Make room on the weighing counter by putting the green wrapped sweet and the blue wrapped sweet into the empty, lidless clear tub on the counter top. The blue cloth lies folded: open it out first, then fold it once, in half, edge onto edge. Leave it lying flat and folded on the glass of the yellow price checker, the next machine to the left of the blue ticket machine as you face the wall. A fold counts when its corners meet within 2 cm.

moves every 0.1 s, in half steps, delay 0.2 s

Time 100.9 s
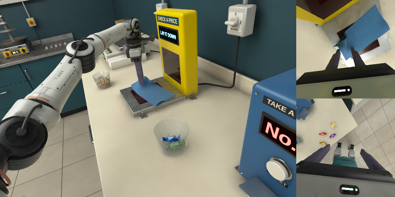C532 R480534236500600500461500408128e416486201 L477595454499600501504501400054e439534389

L465428468507490503500
L449436448502488499500
L438442439499486498500
L439448438498486497500
L454462452496488498500e435478477
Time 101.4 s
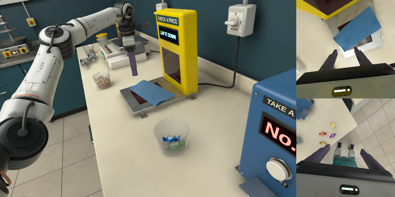C532 R480533236500600500461500408128e416486201 L470579448497600508512508401070e425521385

L471476469
L488490486497498500500
hold
hold
hold
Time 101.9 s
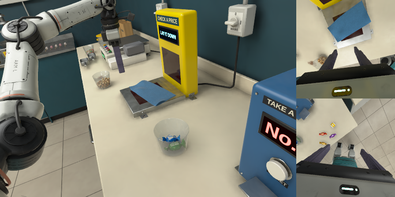C532 R480533236500600500461500408128e416486201 L459569438498600507520507402070e409515379

hold
L498508504498492497500
L495516511494484492500
L491526519491472484500
L488534525487462478500
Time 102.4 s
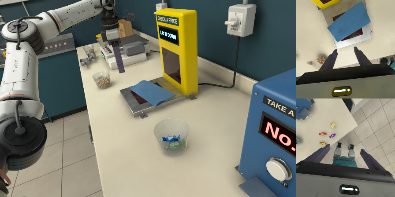C532 R480533236500600500461500408128e416486201 L459570438498600506522506403070e409515380

L486538529484458474500
L487540531484456474500
L487540531484454474500
L486538529484454474500
L487536531486454473500
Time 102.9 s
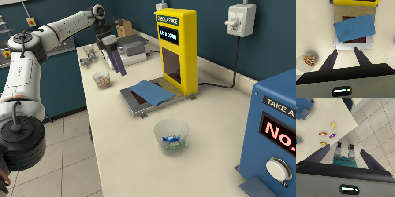C532 R480533236500600500461500408128e416486201 L456580445521598495557484419070e404527384

L487534534486454473500
L487536534484454474500
L485536535484456474500
L485536535486456476500
L484534533487458478500
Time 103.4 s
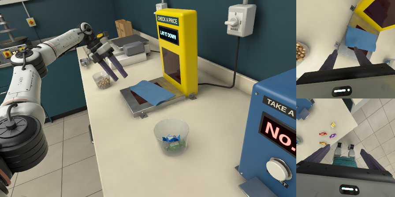C532 R480533236500600500461500408128e416486201 L453591454547588496578456454070e397540385

L488526525490470482500
L493516517495480489500
L497506510497490495500
hold
hold
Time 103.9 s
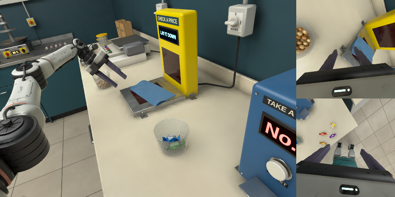C532 R480533236500600500461500408128e416486201 L449598461562579504578440483070e393548385

hold
L509500496499494506470
L520498491495486511500
L535494483490476521500
L547492477486466529500
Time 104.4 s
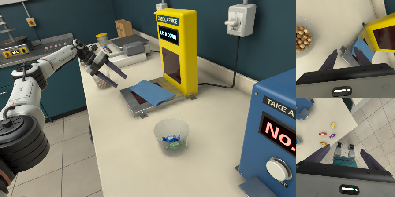C532 R480533236500600500461500408128e416486201 L450598461560580504579441485070e393547385

L554490472484462533500
L555490471484460533500e563432507
L555490471484460533500e579442508
L554490469484458533500e595452510
L556490468484458533500
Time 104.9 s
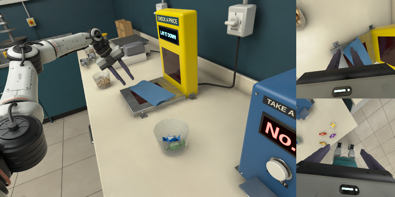C532 R480533236500600500461500408128e416486201 L464595454532595509592467521040e406527384

L558494467483462531500
L556506468487470524500
L554522469491480516500
L548532474496490508500
L539536480
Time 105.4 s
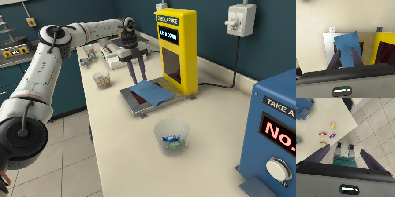C532 R480534236500600500461500408128e416486201 L478594446504600502585496552040e429523386

L526532489
L513524494
L504520499
L502516499
L504510495
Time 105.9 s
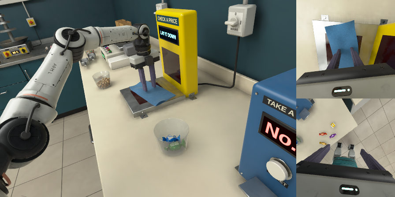C532 R480533236500600500461500408128e416486201 L487603441500600500583500556040e436526386

L505504489
L504504485
L505504482
L506504484
L507504485
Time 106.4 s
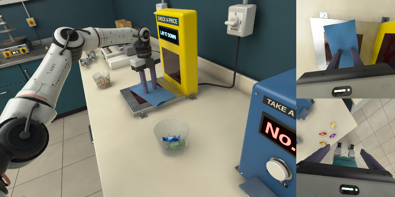C532 R480533236500600500461500408128e416486201 L488604439500600501583499556040e435524386

L503504490
hold
hold
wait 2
L494504509
L487504519
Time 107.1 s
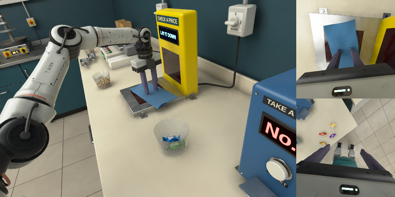C532 R480533236500600500461500408128e416486201 L489604437501600501583499556040e434524386

L482504527
L480504531
L480504534
L480504534
L482504530
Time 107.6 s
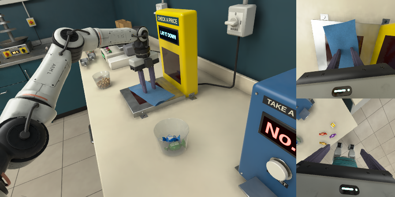C532 R480533236500600500461500408128e416486201 L485604443501600500583499556040e436527387

L483504524
L490504514
hold
hold
hold
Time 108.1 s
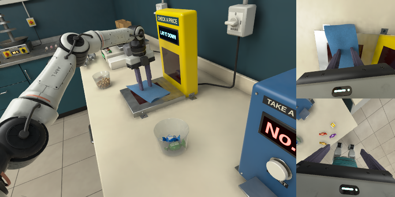C532 R480533236500600500461500408128e416486201 L482604448501600500583499556040e437530388

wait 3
L504504492
L511504485
L517504476
L519504472
L518504473
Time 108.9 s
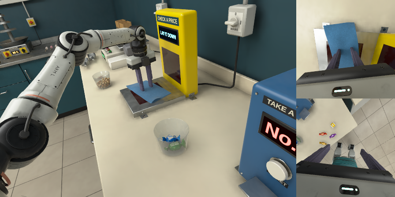C532 R480533236500600500461500408128e416486201 L483604446500600501583499556040e437529387

L514504478
L510504486
hold
L500504497
hold
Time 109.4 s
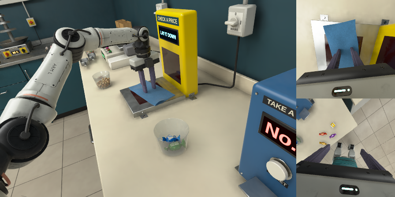C532 R480533236500600500461500408128e416486201 L487604441500600501583499556040e436526386

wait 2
L500488497
L500470497
L496448498
L489434495500500500540
L476430487500500500540e473470490
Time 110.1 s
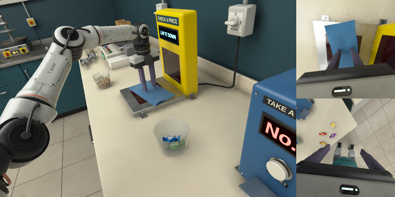C532 R480533236500600500461500408128e416486201 L486598441500600500583500556040e436523385

L461434479500500500540
L444436469500500500540
L433436464498500501531
L432440462
L437446466
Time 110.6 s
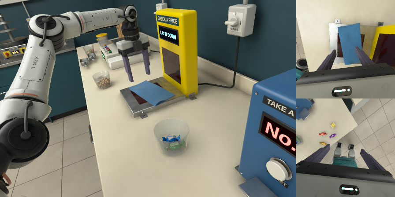C532 R480533236500600500461500408128e416486201 L474579434500600501583499556085e422512380

L452458473
L469472483
L487486492
hold
hold
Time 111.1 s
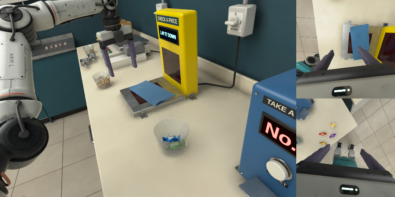C532 R480533236500600500461500408128e416486201 L463569428500600500583500556100e412506374

L500502500
hold
hold
L500500500
hold
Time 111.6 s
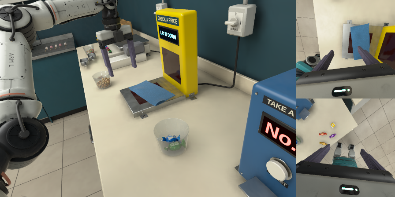C532 R480533236500600500461500408128e416486201 L463570428500600500583500556100e412506374

hold
hold
hold
hold
hold
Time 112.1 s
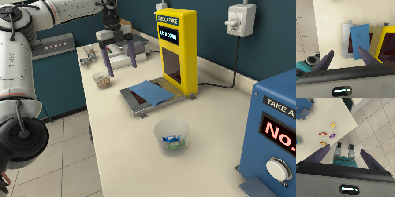C532 R480533236500600500461500408128e416486201 L463570428500600500583500556100e412506374

done
